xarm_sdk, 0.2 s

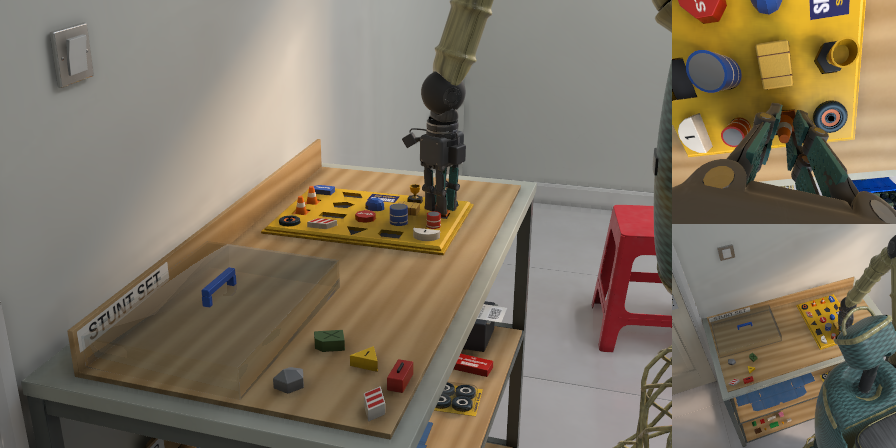R 588 -291 853, 1 0 -100, -47 -88 -1, 18. Camera 295 1398 1512, 27 -88 -38, -96 -28 -3
arm.set_servo_cartesian([588.4, -291.4, 852.6, -179.7, -0.2, -27.9])
arm.set_gripper_position(140)

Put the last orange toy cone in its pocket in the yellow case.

arm.set_servo_cartesian([588.6, -291.7, 847.2, -179.7, -0.2, -27.9])
arm.set_gripper_position(77)
